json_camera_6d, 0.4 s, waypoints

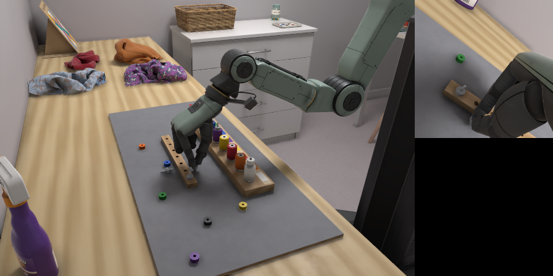R -37 56 868, -1 88 48, -93 16 -32, 0, tips 19 43 149, 23 61 150, 8 52 82, -13 49 73. Camera 512, 0 -88 -48
{"arm": {"position": [-0.037, 0.056, 0.868], "rotation": [0.359, 0.453, -0.816, -0.933, 0.160, -0.321], "gripper": 0.000, "thumb": [0.019, 0.043, 0.149], "index": [0.023, 0.061, 0.150], "middle": [0.008, 0.052, 0.082], "ring": [-0.013, 0.049, 0.073]}}

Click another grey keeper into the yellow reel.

{"arm": {"position": [-0.020, 0.012, 0.861], "rotation": [0.359, 0.453, -0.816, -0.933, 0.160, -0.321], "gripper": 0.000, "thumb": [0.021, 0.055, 0.146], "index": [0.024, 0.057, 0.148], "middle": [0.008, 0.052, 0.077], "ring": [-0.013, 0.050, 0.070]}}
